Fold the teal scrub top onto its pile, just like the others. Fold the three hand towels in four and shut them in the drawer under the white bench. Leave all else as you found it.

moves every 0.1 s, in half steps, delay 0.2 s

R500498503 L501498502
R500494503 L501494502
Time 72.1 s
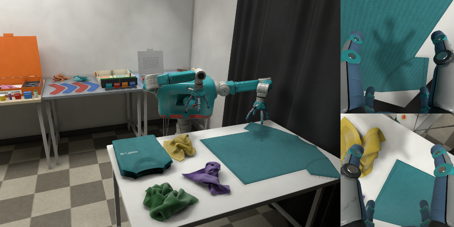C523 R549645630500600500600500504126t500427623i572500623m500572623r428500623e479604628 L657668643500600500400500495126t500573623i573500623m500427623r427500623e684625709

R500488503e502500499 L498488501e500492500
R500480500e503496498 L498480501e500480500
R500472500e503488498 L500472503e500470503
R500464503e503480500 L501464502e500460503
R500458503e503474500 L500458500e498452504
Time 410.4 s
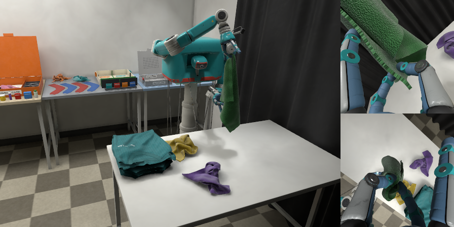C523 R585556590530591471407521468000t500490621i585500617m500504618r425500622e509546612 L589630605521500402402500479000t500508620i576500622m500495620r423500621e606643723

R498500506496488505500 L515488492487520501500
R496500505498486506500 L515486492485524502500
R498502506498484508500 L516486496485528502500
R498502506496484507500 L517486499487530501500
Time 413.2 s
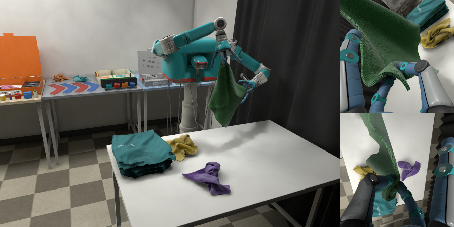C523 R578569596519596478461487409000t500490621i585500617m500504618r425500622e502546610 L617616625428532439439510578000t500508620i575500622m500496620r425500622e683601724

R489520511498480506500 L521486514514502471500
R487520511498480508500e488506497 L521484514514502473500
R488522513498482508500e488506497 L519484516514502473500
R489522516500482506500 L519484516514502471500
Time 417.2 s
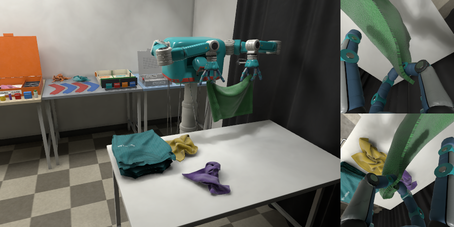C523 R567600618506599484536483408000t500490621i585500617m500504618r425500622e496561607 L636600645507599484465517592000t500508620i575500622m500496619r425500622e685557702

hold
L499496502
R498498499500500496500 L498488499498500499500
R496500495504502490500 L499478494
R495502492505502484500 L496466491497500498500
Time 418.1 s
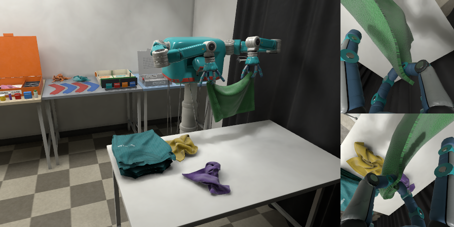C523 R566601616518598488533482407000t500490621i585500617m500504618r425500622e487566606 L636593642508598481465521591000t500508620i575500622m500496619r425500622e684553700

R500510488509500470500 L489444481492500495500
R503510488509502470500 L490444479492498495500e481466481
R504512490509502470500e455540511 L487446480493498496500
R503512492509502470500e455540514 L484450480493500496500
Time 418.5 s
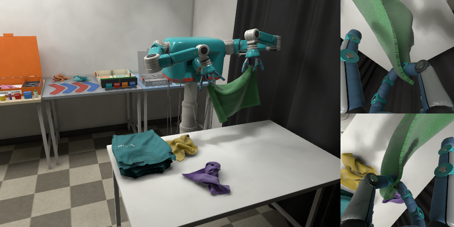C523 R567604613539592495528483406000t500490621i585500617m500504618r425500622e476575607 L634581638512596475466527590000t500508620i575500622m500496619r425500622e681546696

R504512490509502470500e456542517 L481452481492500495500e479466482
R507516493509502470500e462546519 L481454481493500493500e478458486
R509518494510500469500 L480456480492500495500e476464485
R509520496512500470500 L477462480492500495500e476472482
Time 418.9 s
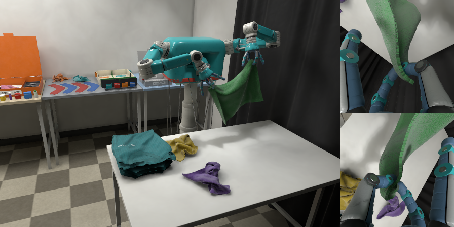C523 R568607611558581500523484404000t500490621i585500617m500504618r425500622e467583611 L631571633516594470466533588000t500508620i575500622m500496619r425500622e676539692

R510520495511502471500 L477466480493500496500
R514522497509502470500 L476466482493500496500e475472484
R514524500509502470500 L474468481492500495500e473464487
R513524501509502470500 L471472482492500495500e471468486
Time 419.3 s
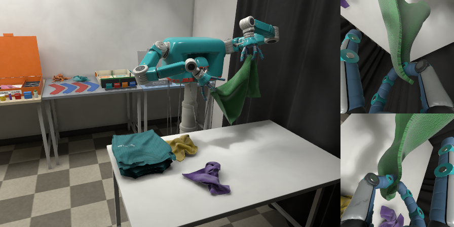C523 R571612609575566506519487403000t500490621i585500617m500504618r425500622e462595616 L626563628519592466468539586000t500508620i575500622m500496619r425500622e671533688

R514524500509502470500 L469476482492500495500
R516526501510502469500 L469480482492500495500
R518528502509502470500 L470482481492500495500
R518528502509502470500 L469486482493500496500
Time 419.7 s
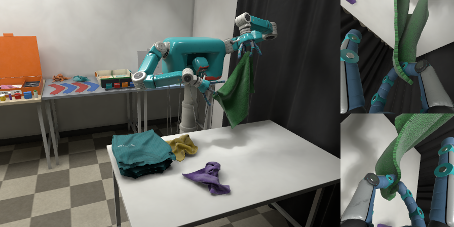C523 R575617609587548509516491402000t500490621i585500617m500504618r425500622e460606623 L620558623523589460469545584000t500508620i575500622m500496619r425500622e665528684

R519526503509502470500 L466490483493500496500
R519528503509502470500 L464494482492500495500
R520526506509502470500 L464496482492500495500
R518524505508502472500 L466496486493500496500
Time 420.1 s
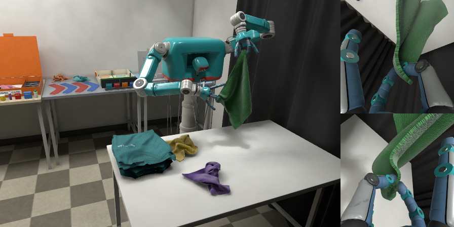C523 R579623609596527511513495401000t500490621i585500617m500504618r425500622e463619632 L613556619526586456471551581000t500508620i575500622m500496619r425500622e658526679

R517520504508502477500 L470496488493500496500
R514514504506502483500 L478496490
R508508505503502488500 L484496495497500498500
R505502503t500513491i502500498m500486490r495500497 L491498499
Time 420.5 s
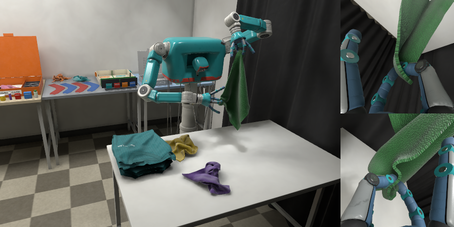C523 R583628610599507511511500401000t500490621i585500617m500504618r425500622e470629642 L607556615529583452473556579000t500508620i575500622m500496619r425500622e652525676

Rt500501498i505500496m500502500r486500492
Rt500492502i510500492m500514505r485500491
Rt500491502m500516506r488500492
Rt500491502i507500494m500516505r491500493
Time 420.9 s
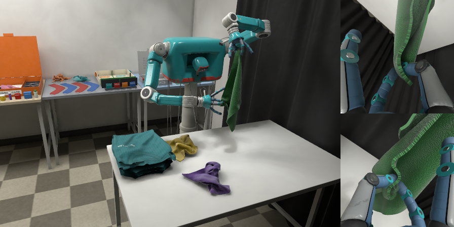C523 R584629610599503510510500401006t500488621i589500614m500507619r414500616e471631644 L605556614530582451473556578000t500508620i575500622m500496619r425500622e651525675

Rt500496501m500507502r494500495
Rr496500497
Rt500496500m500503500
Rt500493500m500506500
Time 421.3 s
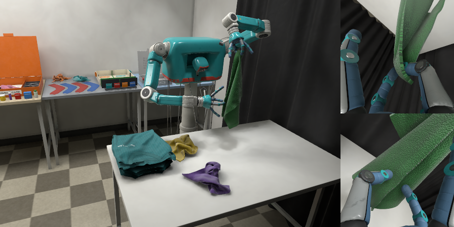C523 R584629610599504510510500401027t500480623i596500609m500520623r406500610e471631644 L605556614530582451473556578000t500508620i575500622m500496619r425500622e651525675

Rm500506500r498500499
hold
hold
L499496502
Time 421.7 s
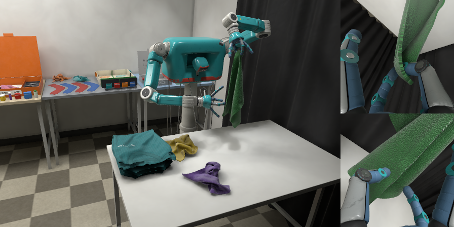C523 R584629610599504510510500401039t500474623i596500608m500526623r403500608e471631644 L605556614530582451473556578000t500508620i575500622m500496619r425500622e651525675

Rt500497500m500504500
Rt500493500m500508500
hold
hold
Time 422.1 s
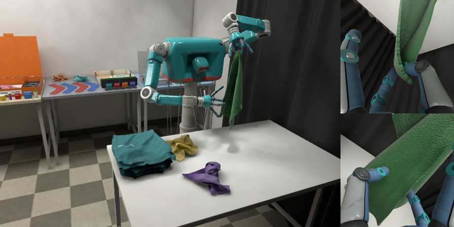C523 R584629610599504510510500401045t500471623i596500608m500529623r403500608e471631644 L605556614530582451473556578000t500508620i575500622m500496619r425500622e651525675

hold
hold
Rt500496500m500503500
Rt500494500m500505500
